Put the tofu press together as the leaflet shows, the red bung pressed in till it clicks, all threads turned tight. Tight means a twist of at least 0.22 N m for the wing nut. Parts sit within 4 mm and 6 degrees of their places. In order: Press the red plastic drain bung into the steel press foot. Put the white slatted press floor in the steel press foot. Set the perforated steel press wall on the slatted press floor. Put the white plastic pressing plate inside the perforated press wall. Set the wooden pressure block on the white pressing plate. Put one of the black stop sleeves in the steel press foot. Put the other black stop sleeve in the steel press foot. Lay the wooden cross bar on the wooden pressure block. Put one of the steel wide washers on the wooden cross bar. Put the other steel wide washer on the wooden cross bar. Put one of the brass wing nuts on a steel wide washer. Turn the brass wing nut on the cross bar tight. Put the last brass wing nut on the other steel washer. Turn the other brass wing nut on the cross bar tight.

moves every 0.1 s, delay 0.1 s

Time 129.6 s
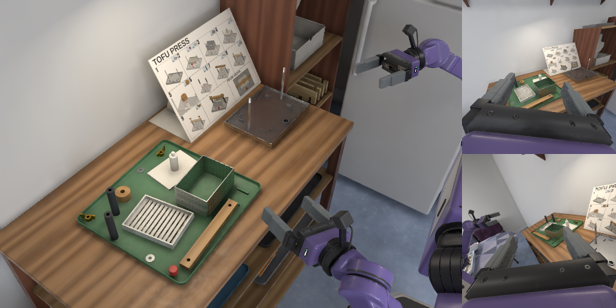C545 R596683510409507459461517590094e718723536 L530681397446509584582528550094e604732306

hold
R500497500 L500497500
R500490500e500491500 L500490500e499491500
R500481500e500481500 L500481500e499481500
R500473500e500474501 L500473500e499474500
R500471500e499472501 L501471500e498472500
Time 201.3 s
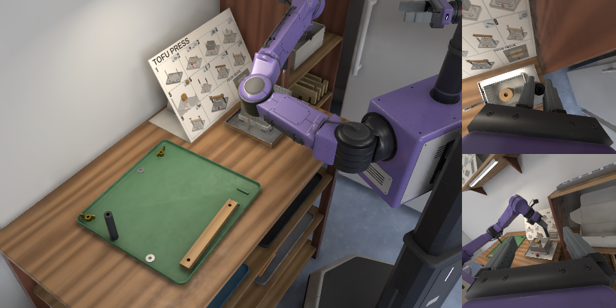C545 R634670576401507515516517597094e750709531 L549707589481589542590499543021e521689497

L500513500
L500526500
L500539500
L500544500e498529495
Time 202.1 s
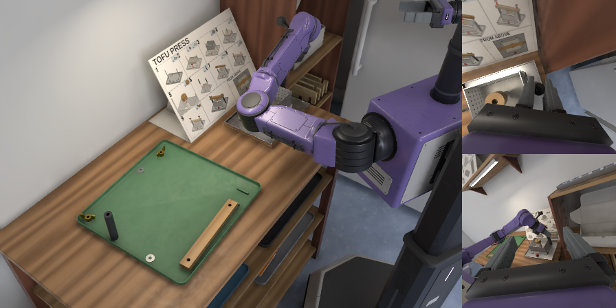C545 R634670576401507515516517597094e750709531 L549728589481589542590500543021e521701495

L500534500
L500524500
L500513500
L500505500500500500511
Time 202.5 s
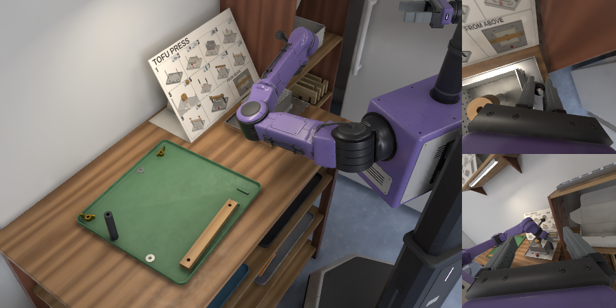C545 R633670576401507515516517597094e750709531 L549739589481589542590500543021e521707493

hold
L500500499
hold
hold
L500500500
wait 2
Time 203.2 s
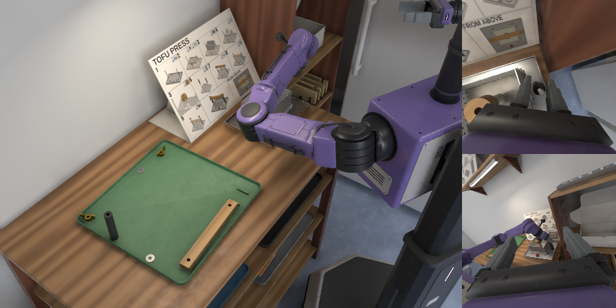C545 R634670576401507515516517597094e750709531 L549740589481589542590500543032e521708493

L500483500
L500465500500499500500
L499446500500496500500
L497439497500493500500e501466509
L489442486500490500500e496468501
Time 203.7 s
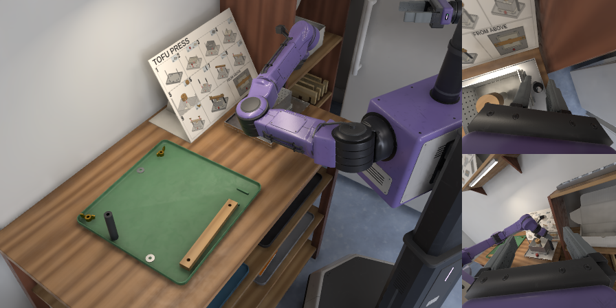C545 R633670576401507515516517597094e750709531 L549728589480589542589499545032e520699495

L479452474500489500500
L467471460499489500500
L459489452499489500500
L455501447499490500500
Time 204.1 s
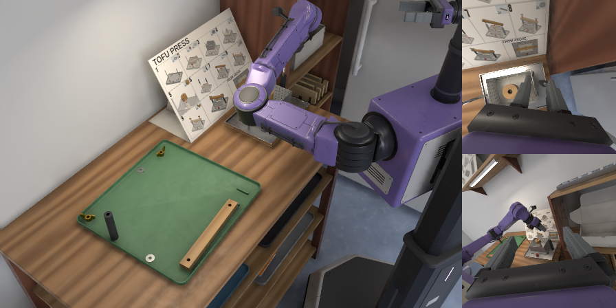C545 R634670576401507515516517597094e750709531 L542713580475589539583499556032e514693488

L454507446499490500508
L454508445499491500500
L454509445499491500500e481507441
L454508444499491500500e485506439
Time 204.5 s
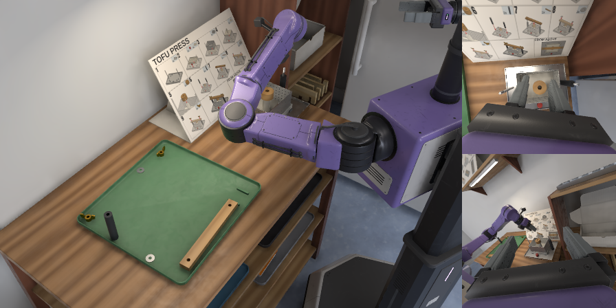C545 R634670576401507515516517597094e750709531 L528714564471589536577499564040e507694474

L454508444499490500500e490504439
L454508445499490500500
L455508445499490501500
L455508445499491501500
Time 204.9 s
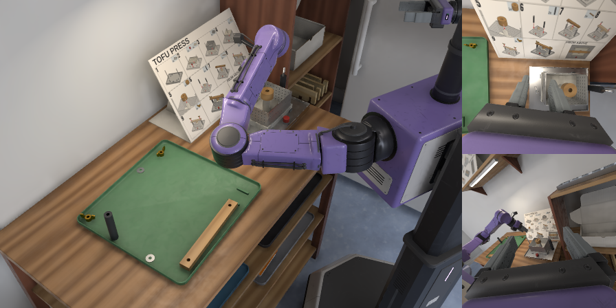C545 R633670576401507515516517597094e750709531 L512717545467589533570499572040e503695453

L455508444500491501500
L455508445500491500500
L455507445500490500500
L455507445499490500500
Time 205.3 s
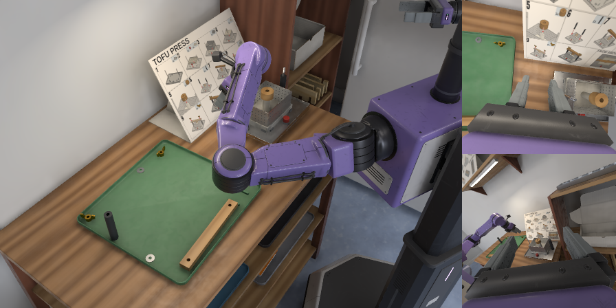C545 R633670576401507515516517597094e750709531 L497719527463588529562500579040e505691430

L455507445499490500500
L455507445500491500500
L456507445500491500500
L456506445500491500500
